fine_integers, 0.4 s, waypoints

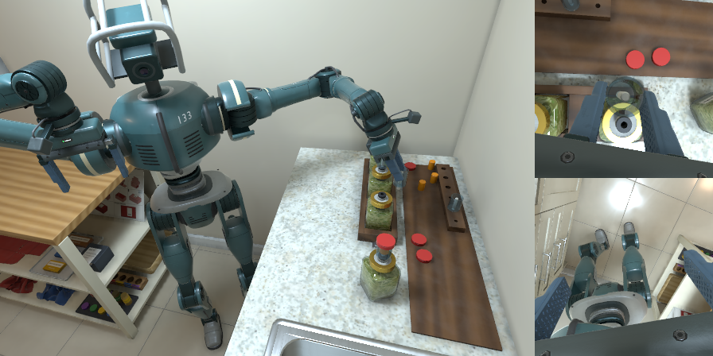R 320 -147 396, 0 0 -100, 0 -100 0, 110. L 379 574 220, 33 35 -88, 73 -68 0, 33. Base. Camera 937 92 761, -77 16 -61, 29 95 -11
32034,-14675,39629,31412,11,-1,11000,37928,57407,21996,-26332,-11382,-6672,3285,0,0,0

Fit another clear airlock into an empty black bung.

32059,-14693,39560,31415,4,-5,11000,36543,53595,21770,-26673,-10909,-6589,2185,7,-6,1
